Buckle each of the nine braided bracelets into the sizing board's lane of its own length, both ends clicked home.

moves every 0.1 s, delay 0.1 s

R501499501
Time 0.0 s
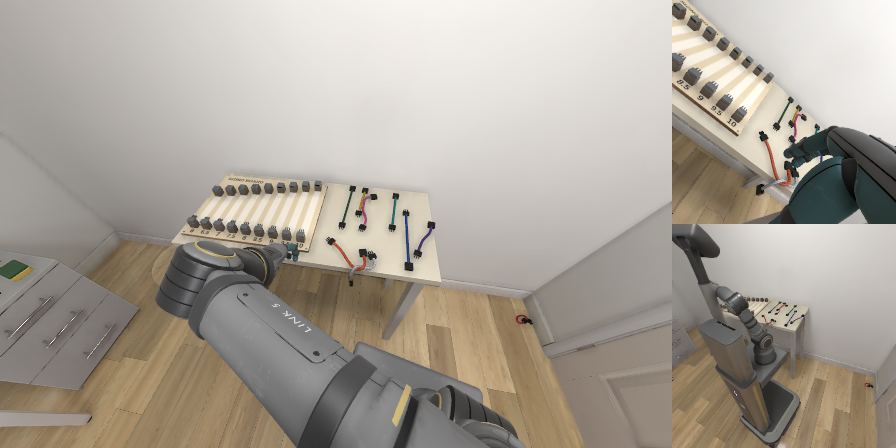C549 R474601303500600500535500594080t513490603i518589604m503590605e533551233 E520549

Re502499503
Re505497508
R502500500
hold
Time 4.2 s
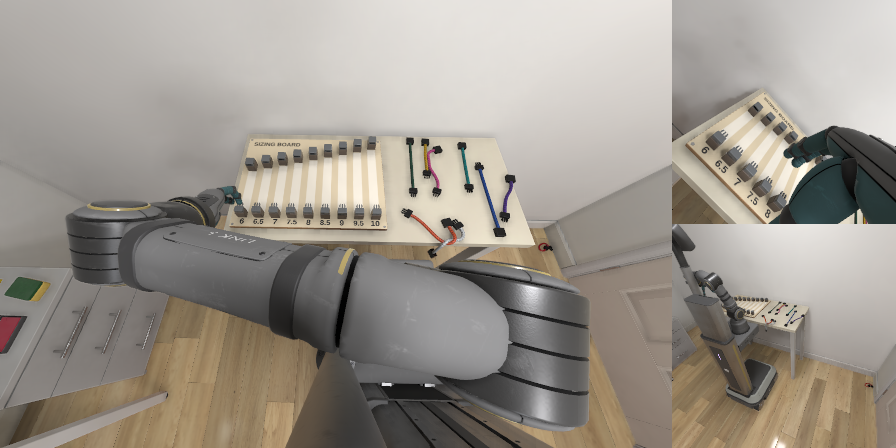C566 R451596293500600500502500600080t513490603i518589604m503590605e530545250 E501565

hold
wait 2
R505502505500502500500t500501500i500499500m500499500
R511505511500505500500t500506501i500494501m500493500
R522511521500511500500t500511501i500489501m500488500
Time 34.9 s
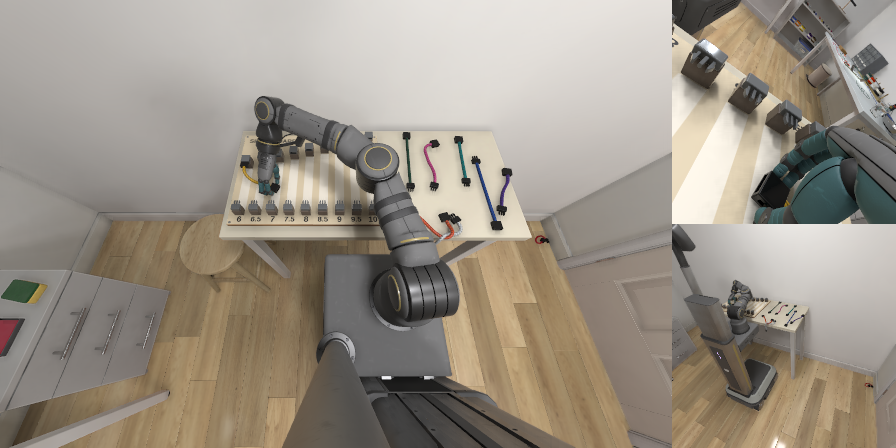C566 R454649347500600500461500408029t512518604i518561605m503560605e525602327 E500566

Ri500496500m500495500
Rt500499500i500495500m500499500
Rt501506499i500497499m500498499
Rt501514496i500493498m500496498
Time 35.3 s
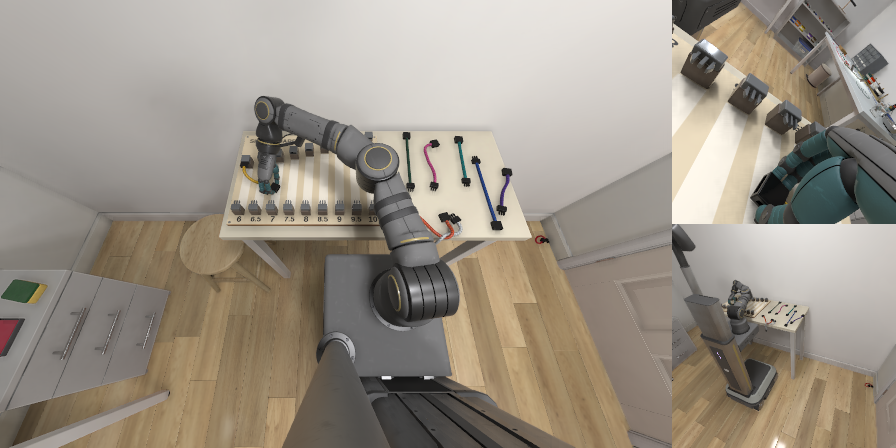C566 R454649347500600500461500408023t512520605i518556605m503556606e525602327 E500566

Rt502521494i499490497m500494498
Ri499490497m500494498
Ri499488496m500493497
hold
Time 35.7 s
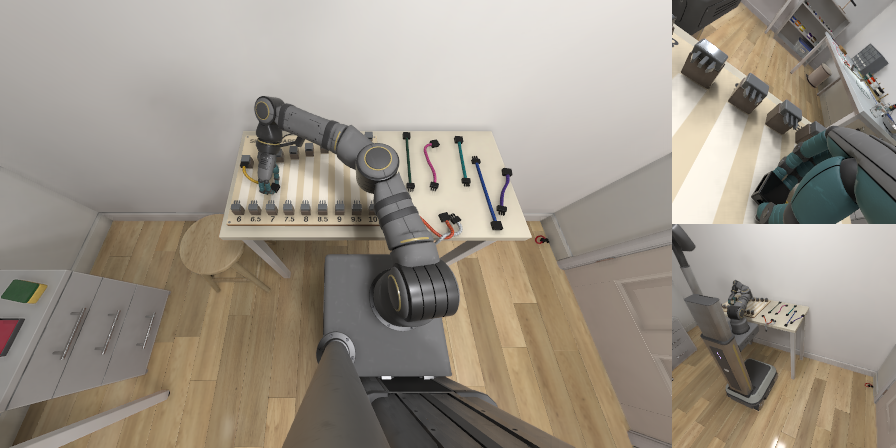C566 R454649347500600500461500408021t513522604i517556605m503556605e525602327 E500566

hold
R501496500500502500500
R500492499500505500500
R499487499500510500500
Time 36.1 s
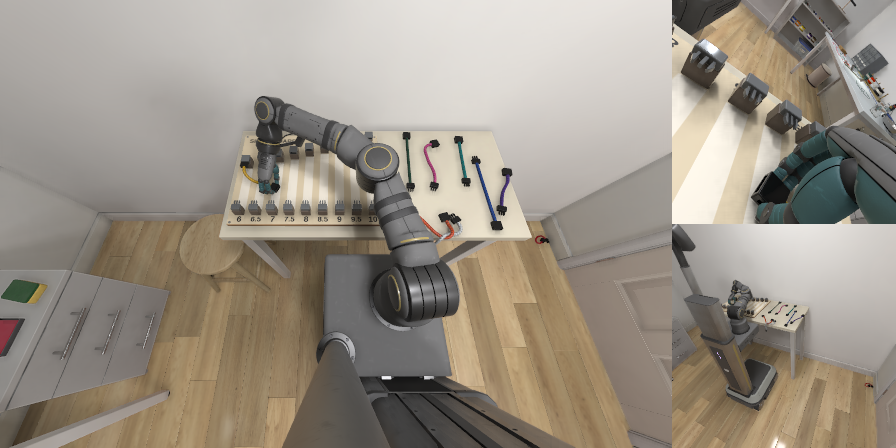C566 R454649347500600500461500408020t513522604i517555605m503555605e525602327 E500566

R497484498500515500500
R496483498500520501500e520492504
R494485496500522501500e523493503
R492487496500524501500
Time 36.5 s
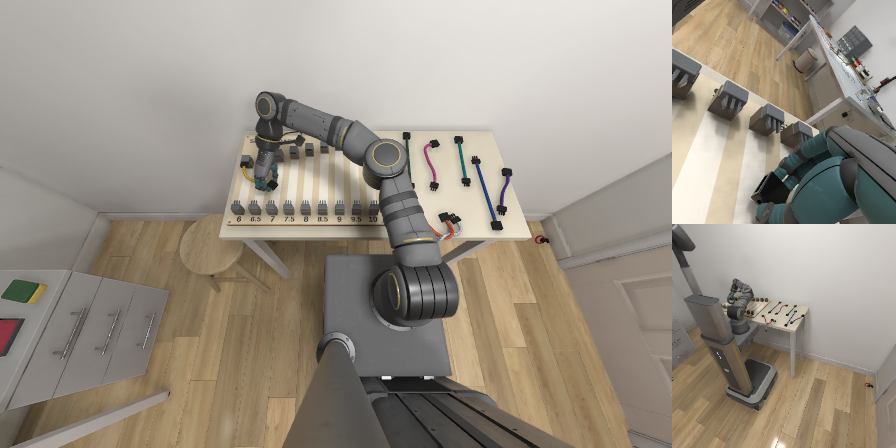C566 R453644347500600500447500415020t513522604i517555605m503555605e530599328 E500566

R489490495499524500500
R486492494499524500500
R483495492499524501500
R481497491500524501500
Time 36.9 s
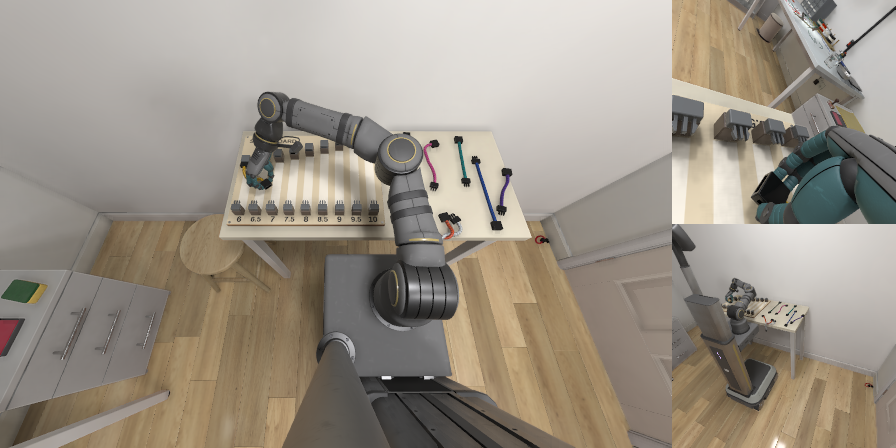C566 R449641345500600500425500433020t513522604i517555605m503555605e536596328 E500566

R480500491500524501500
R480501491500524501500
R479501490500524501500
R478502489500524501500t500519494m501494498e495484495
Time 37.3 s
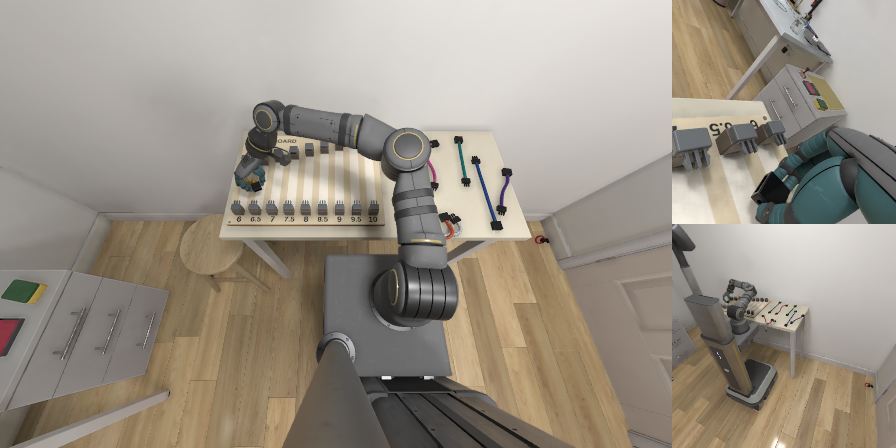C566 R442640342500600500410499457020t513522604i517555605m503555605e538591327 E500566

R477502489500523500500e491483493
R478503490500521500500
R481502492500519501500
R486502494500514501500
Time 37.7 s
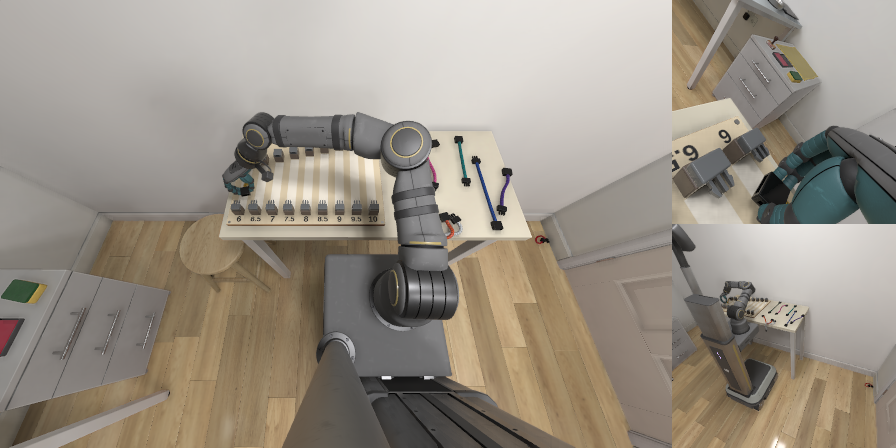C566 R435641339499600500401499483021t511522604i517555605m504556605e535585325 E500566

R491501496500510501500
hold
hold
hold
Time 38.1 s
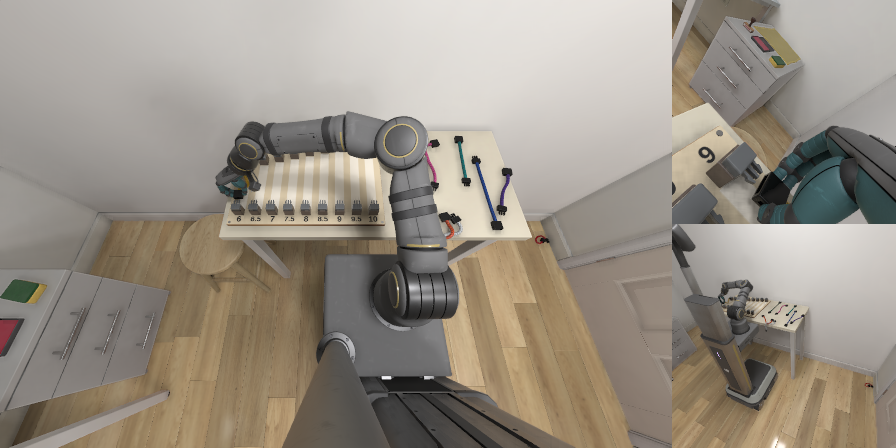C566 R430642337499600500400499497021t511522604i517555605m504556605e532581323 E500566

R501500500
Rt503519495m500493498
hold
hold
R501499499500502500500t503524491i500485495m500491497
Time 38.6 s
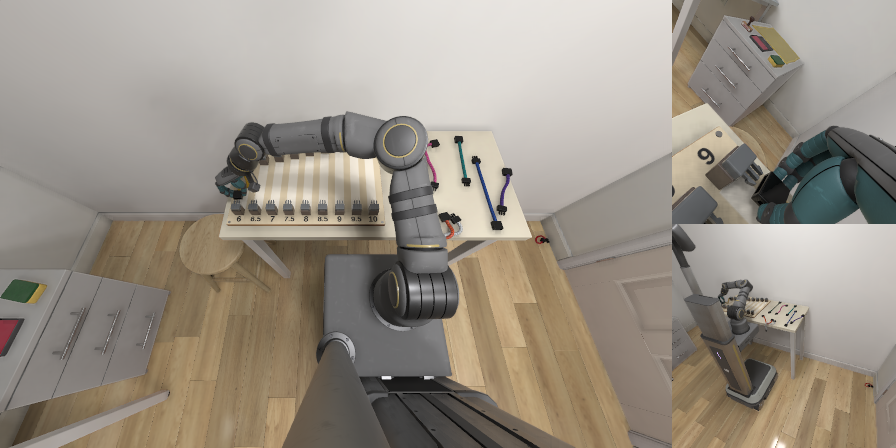C566 R430642337499600500400499498021t512522604i517555605m504556605e532581323 E500566

R501499497500503500500t503526490i500484495
R501499496501504499500i500484494m500490496
R501500495501504499500
R501500493
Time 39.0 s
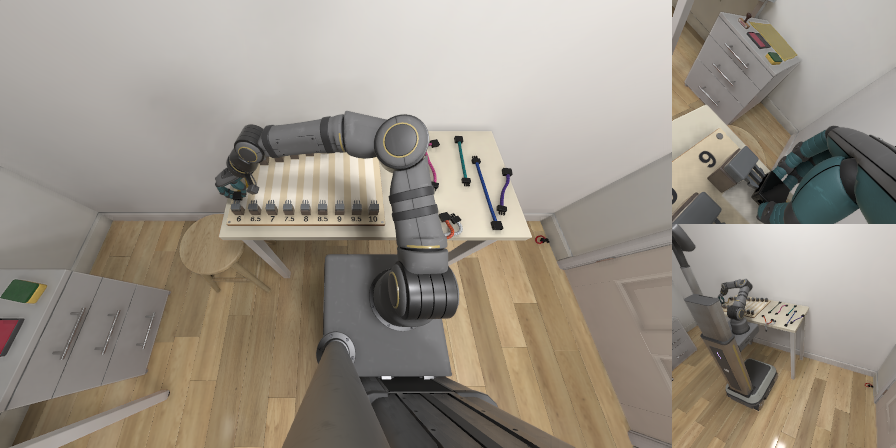C566 R430642336499600500400499500020t512523604i518556605m503556606e532579322 E500566

R501500489500502500500
R501499487500502500500
R502499487500503500500
R503499487500504500500
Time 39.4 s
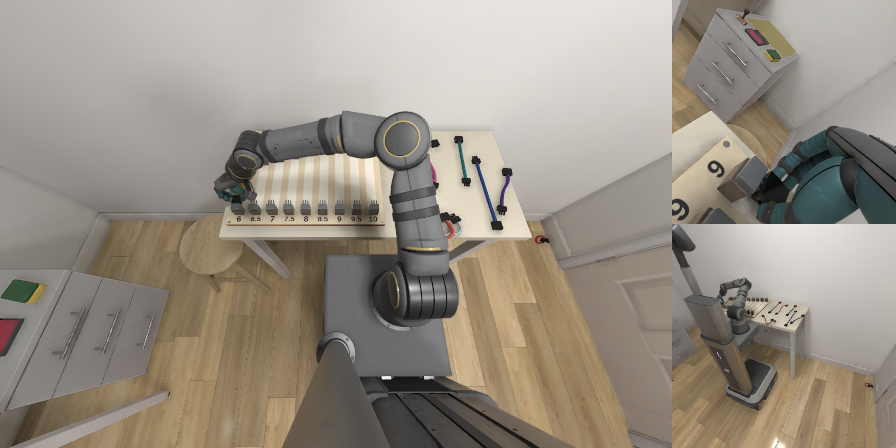C566 R430642333500600501400500504020t512523604i518555605m503556605e532576320 E500566

R503499486499505500500
R504499484499504500500
R504499484499504500500t508524491i499483494m501488496
R504499487
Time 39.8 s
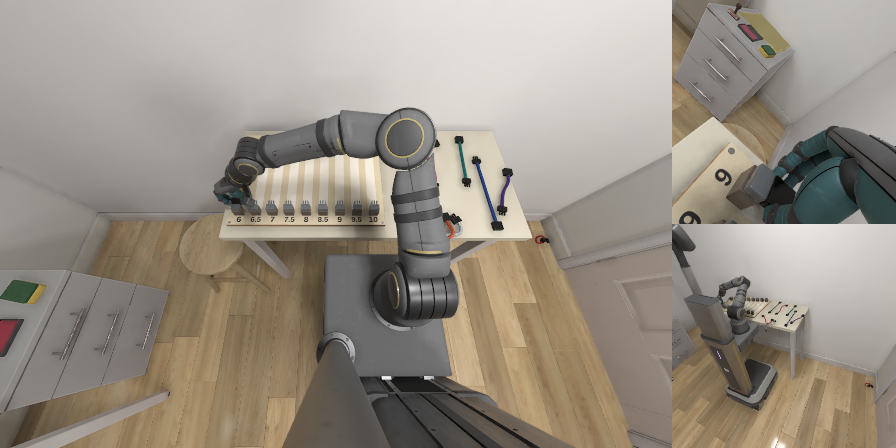C566 R431642330499600501400499510020t507525603i518556605m502558606e532572317 E500566

Rt508523491
hold
hold
R501500495
R500500498
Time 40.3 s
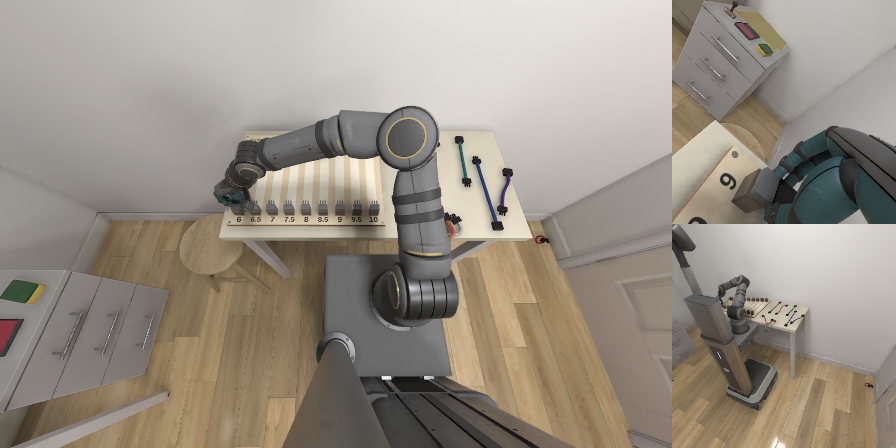C566 R431642328499600501401499512020t507526603i518557605m502559607e532570316 E500566

R499499501
R498499503
hold
hold
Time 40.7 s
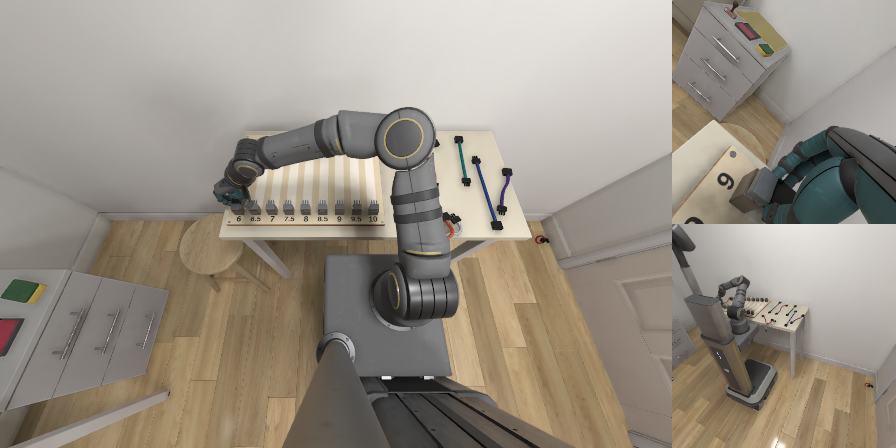C566 R431642330499600500401499511020t508524604i518556605m503558606e531571317 E500566

Rt506524491i499484495m501489496
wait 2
Rt503513496i499492497m500495498
Rt499500500i499500500m499500500
Rt500499500i500501500m500501500
Rt500499500i500502500m500502500
Rt501499500i500502500m500502500
Rt501498500i500503500m500503500
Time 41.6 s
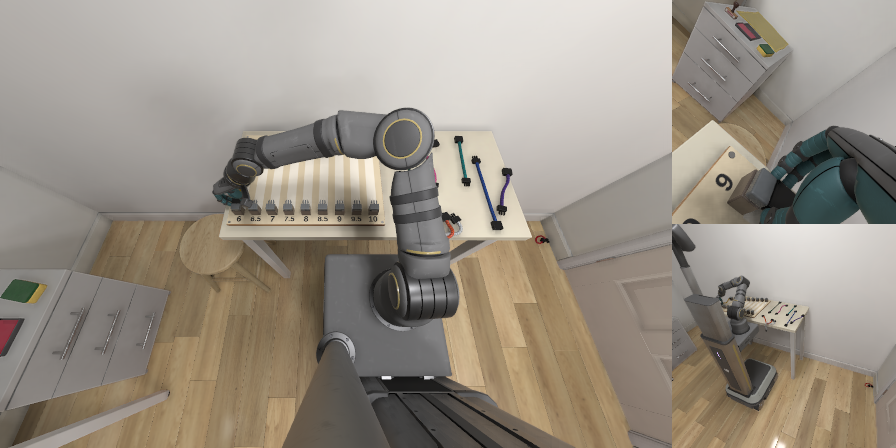C566 R430642330500600500401500511024t508521604i518556605m503558606e531571317 E500566

Rt501497500i500503500m500503500
Rt500498500i500502500
Rt501499500
Rt502500500m500500499
R502497501500501500500t503497500i500504500m500502499
R504491502500503500500
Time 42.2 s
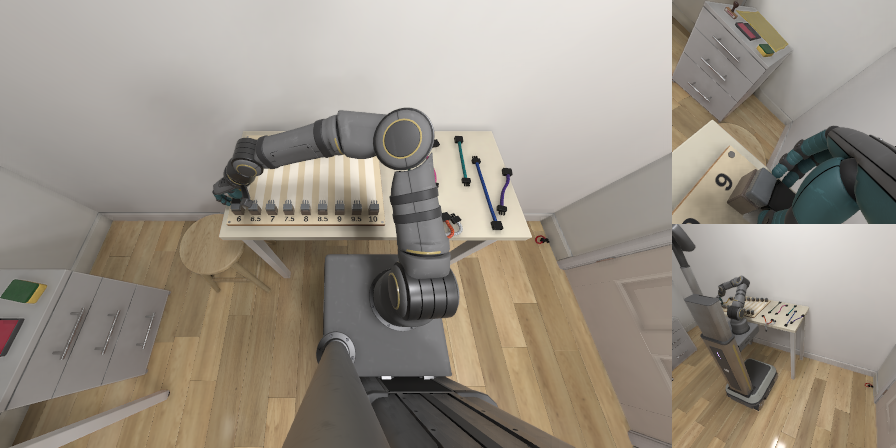C566 R430642330500600500401500511030t509518604i518560605m503562606e531571317 E500566

R508485504500507500500i499503500
R514480507500513500500e511480487
R521479511500518500500t501499501
R527481514500522500500
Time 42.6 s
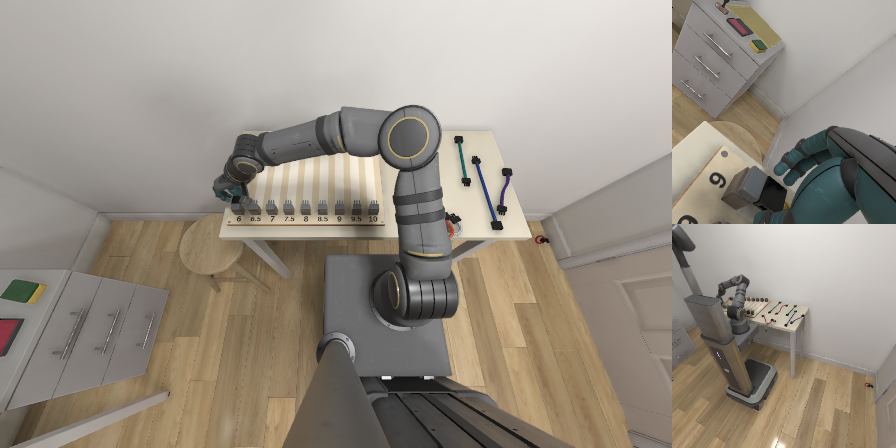C566 R432638331500600500402500518035t512515604i518563605m503564605e532568315 E500566

R530484515500523500500
R533487516500524500500
R534490517500524500500
R536492518500525500500
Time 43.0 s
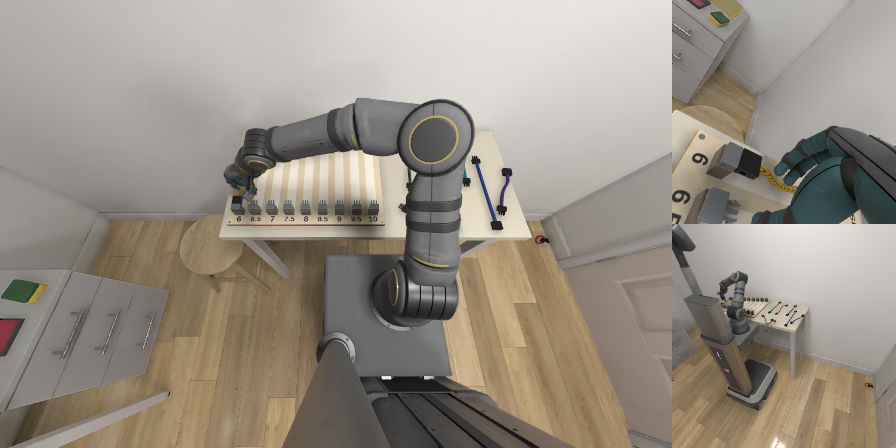C566 R442633336500600501410499543036t512515605i517563605m503564605e537558306 E500566

R538494519500525500500
R540496520500525500500
R541498521500524500500
R543500521500524500500
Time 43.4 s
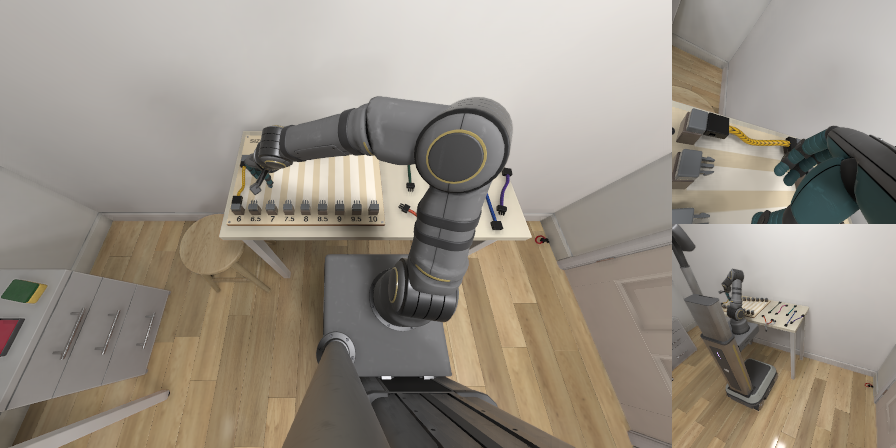C566 R454631342499600501426499568036t513515605i517563605m503564605e539550294 E500566

R544501522500524499500
R547503524500525499500
R548505525500525499500
R551507527500525500500
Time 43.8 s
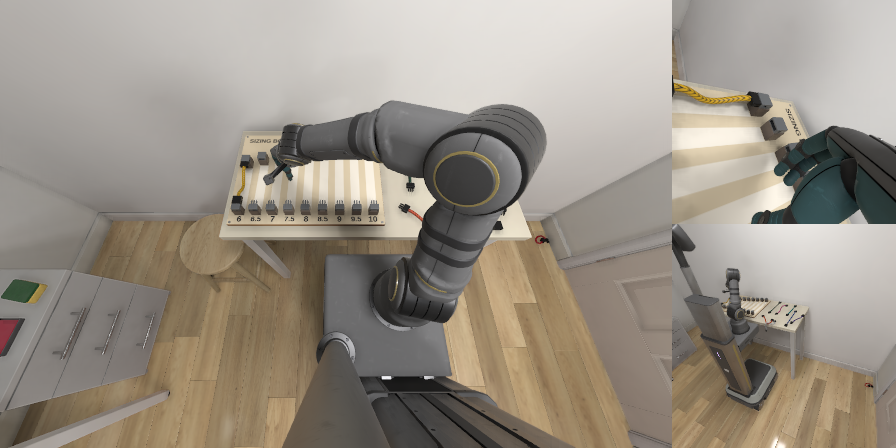C566 R469631349500600500449500586036t513515605i517563605m503564605e539546286 E500566

R553508528500524500500
R555508530500524500500
R558509531500524500500
R561508531500525499500e509502508
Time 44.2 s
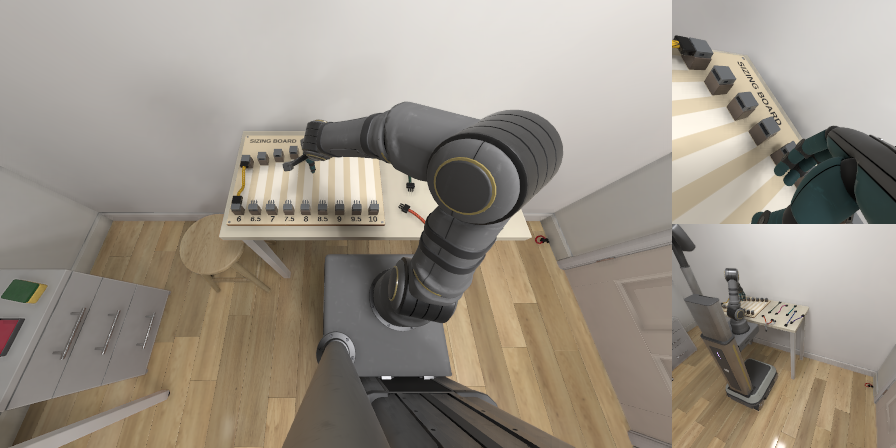C566 R486634359500600500475500597036t513515605i517563605m503564605e539545283 E500566

R563507529500525499500
R565504525501525499500
R566502520501524500500
R567499515501524500500
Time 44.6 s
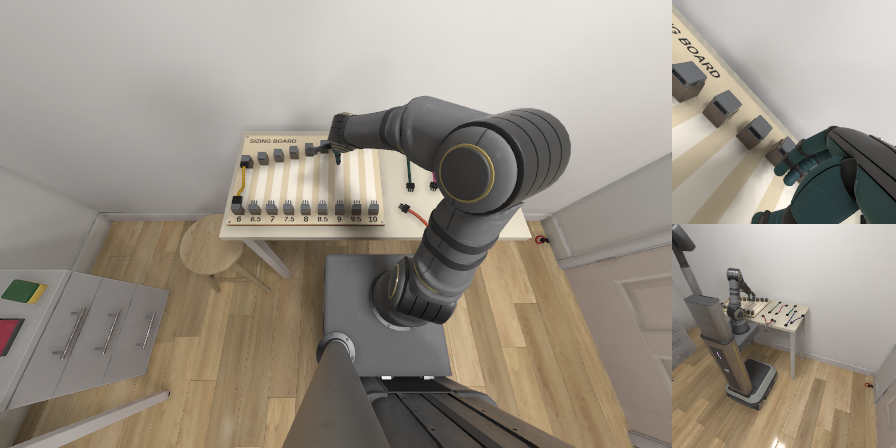C566 R507636368500600500505500600036t513515605i517563605m503564605e542546286 E500566

R567498510500524500500
R567497505500525500500
R567497501500525500500
R567497498500524500500
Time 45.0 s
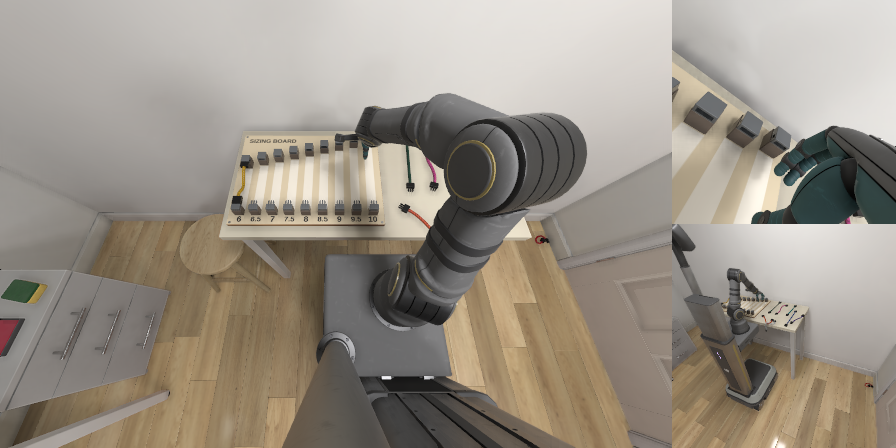C566 R530636373500600501533499594036t513515605i517563605m503564605e544546284 E500566

R567497497500524499500
R568498496500524499500
R568498495500525499500
R569499494500525500500
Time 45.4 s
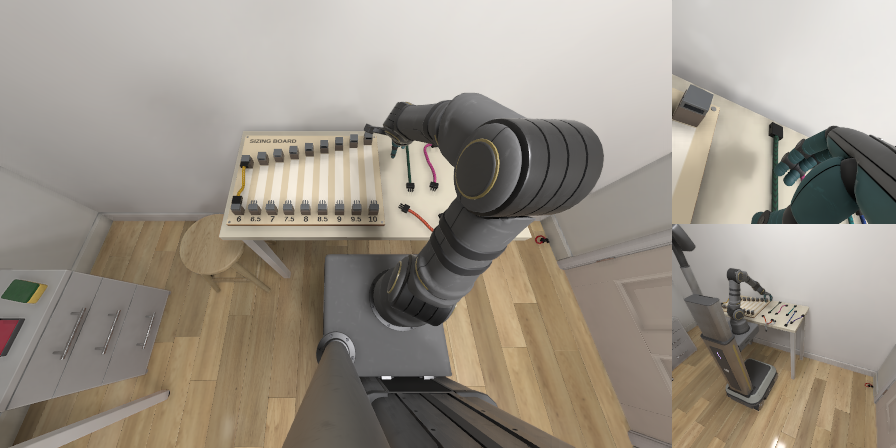C566 R550635372500600501555499583036t513515605i517563605m503564605e546546283 E500566

R568499493500525500500
R569500492500524500500
R569501491500524500500e519506509
R570501491500524500500
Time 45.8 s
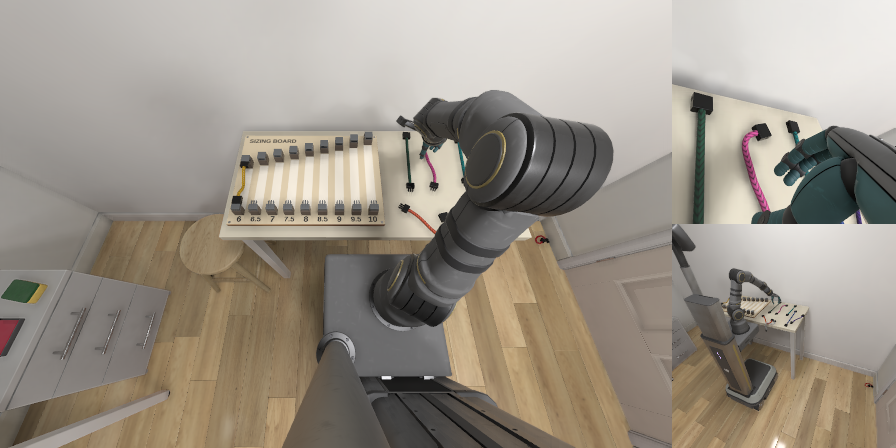C566 R576635369500600501579500561036t513515605i517563605m503564605e550546285 E500566

R570502491500525500500
R570502491500525499500
R570503490500525499500
R570503490500524500500
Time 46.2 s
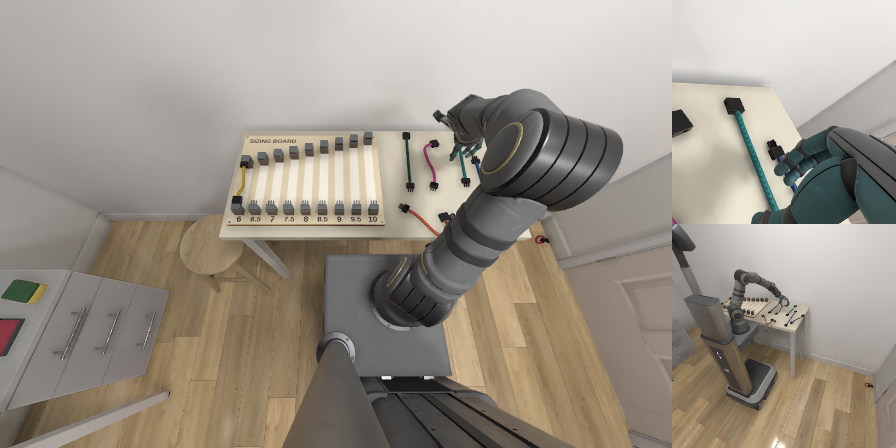C566 R600636366500600501594500535036t513515605i517563605m503564605e557549289 E500566

R570504490500524500500
R570504490500524500500
R567504490500523499500
R561504490500521499500e529526515
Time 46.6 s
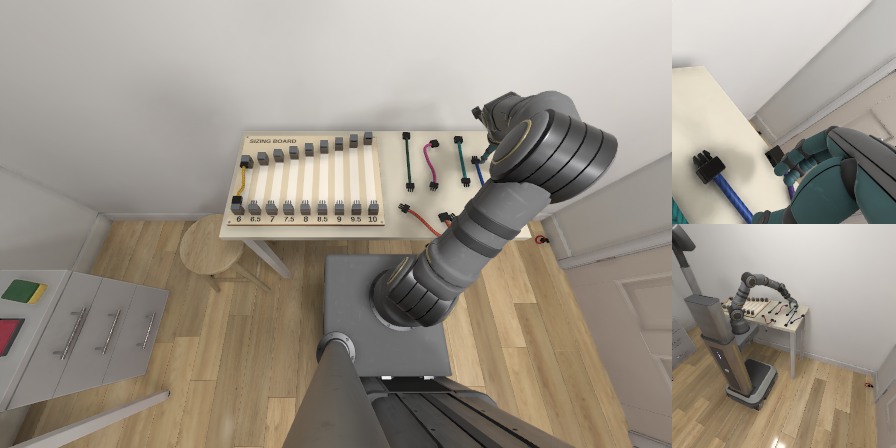C566 R624637362500600500600500507036t513515605i517563605m503564605e566555295 E500566

R549503492500517499500
R535502495500512500500
R521501497500507500500
hold
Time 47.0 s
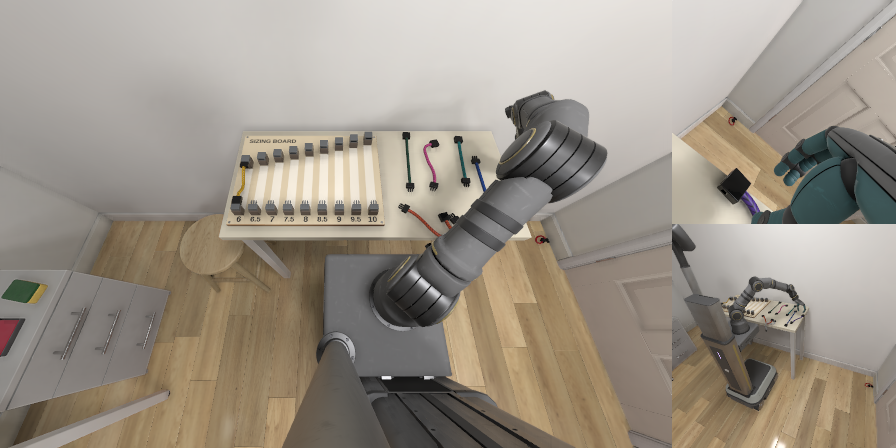C566 R642638359500600500599500485036t513515605i517563605m503564605e574564299 E500566

hold
hold
hold
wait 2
R499500501
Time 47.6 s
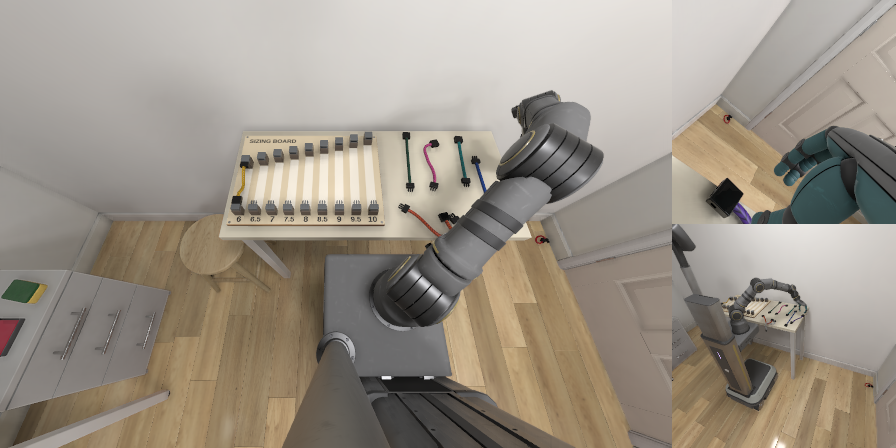C566 R644638359500600500598500483036t513515605i517563605m503564605e576565300 E500566

hold
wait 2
R500506503
R501513506
R501525511
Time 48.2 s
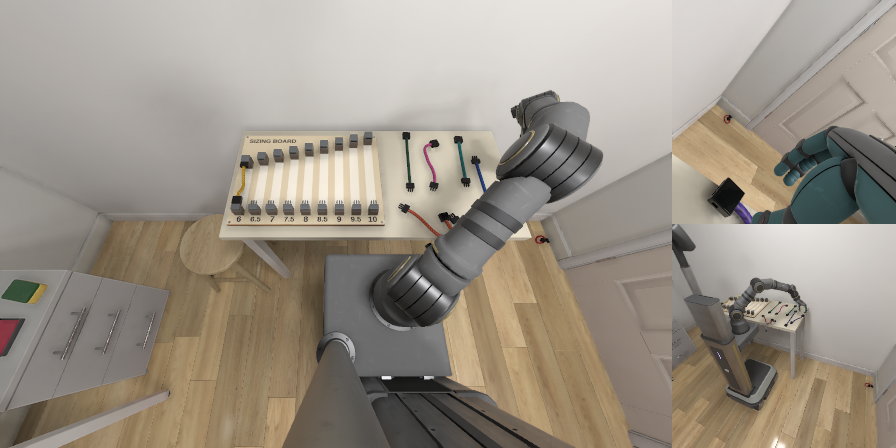C566 R644638359500600500598500483036t513515605i517563605m503564605e576565300 E500566

R501533513500499500500
R500533511
R500526507
R500514502
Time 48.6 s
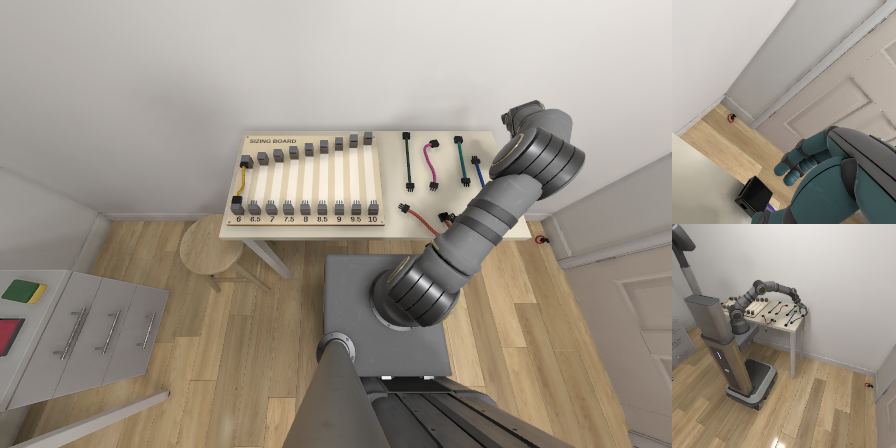C566 R645648363500600500599500483036t513515605i517563605m503564605e577571304 E500566

hold
R500501500
Rt500504500i500497500m500497500
Rt500506500i500495500m500495500
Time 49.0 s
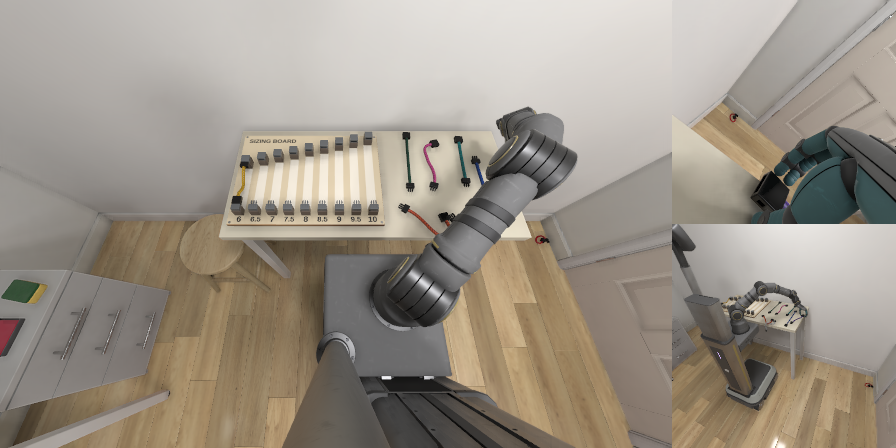C566 R645652363500600500599500483036t513515605i517563605m503564605e578573306 E500566

Rt500506500i500495500m500495500
Rt500506500i500495500m500495500
Rt500506500i500495500m500495500
Rt500506500i500495500m500495500
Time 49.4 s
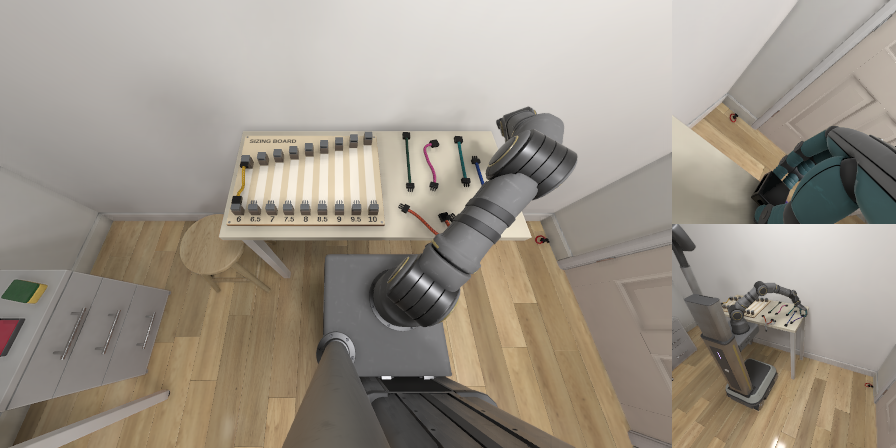C566 R645652363500600500599500483024t513521605i517558605m503558605e578573306 E500566

Rt500503499i500499500m500499500
Rt501510497i500495498m500498498
Rt501517495i500491497m500496498
Rt502520493i500487496m500494497
Rm500493498
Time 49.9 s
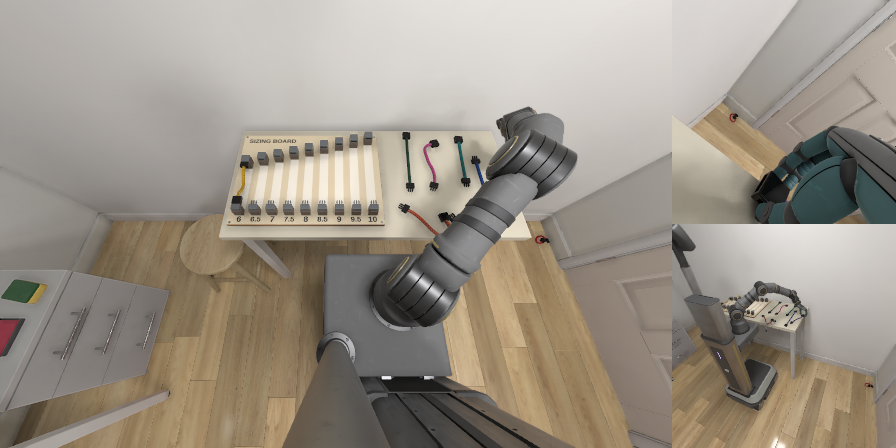C566 R645652363500600500599500483021t513522605i518556605m503557605e578573306 E500566

hold
hold
R499493500i499487496
R499484500500499500500
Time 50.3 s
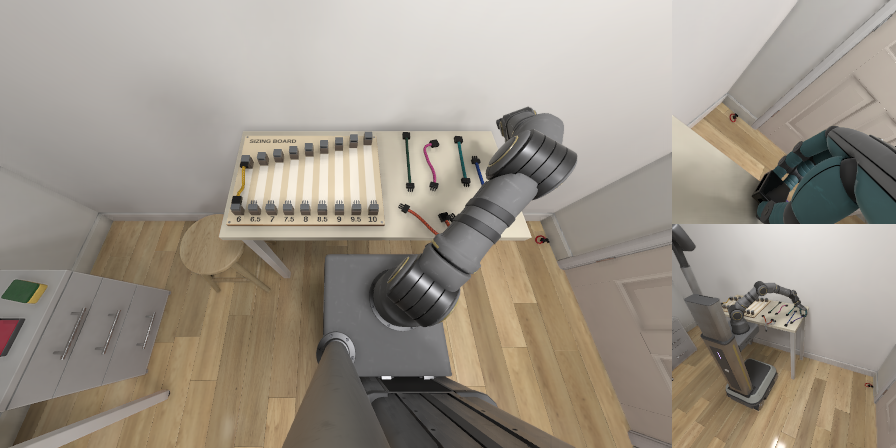C566 R645652363500600500599500483020t513523604i518556605m503557605e578573306 E500566

R495468500500496500500
R491454500500492500500
R484442501500486500500
R478437503500482500500
